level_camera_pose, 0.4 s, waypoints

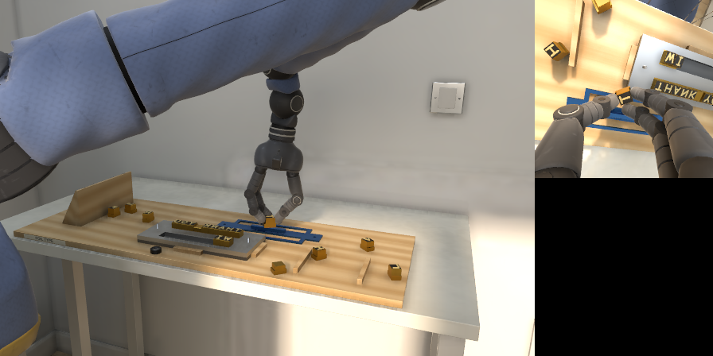R 11 363 1039, -12 99 -2, -98 -12 15, 10, tips 0 -19 176, 15 19 178, -15 8 176. Base. Camera 447, 0 26 97, 100 -1 0
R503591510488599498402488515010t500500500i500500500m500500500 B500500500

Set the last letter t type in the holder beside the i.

R478591503490599486415484449000t500504499i500495498
